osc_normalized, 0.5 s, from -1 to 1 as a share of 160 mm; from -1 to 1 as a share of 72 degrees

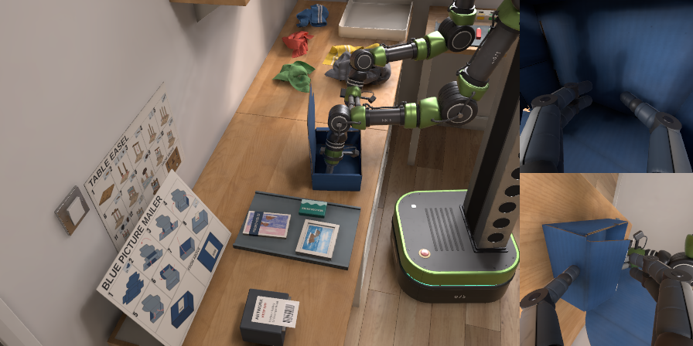R 478 12 105, 18 90 -39, -20 43 88, 71, tips 0 -47 146, 12 40 147, -12 41 147. L 558 146 32, 11 -44 -89, 13 89 -43, 40, tips 0 29 145, 12 -28 147, -12 -28 146. Base. Camera 618 1395 1221, 11 -71 -70, -99 -5 -10

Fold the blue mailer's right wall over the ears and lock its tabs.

[0.010, 0.013, -0.046, -0.085, 0.003, -0.022, 0.33, 0.000, 0.060, -0.013, 0.000, -0.072, -0.012, 0.000, -0.072, -0.012, 0.000, 0.000, 0.000, 0.000, 0.000, 0.000, -0.03, 0.000, -0.006, 0.004, 0.000, 0.000, 0.000, 0.000, 0.000, 0.000, 0.000, 0.000, 0.000]
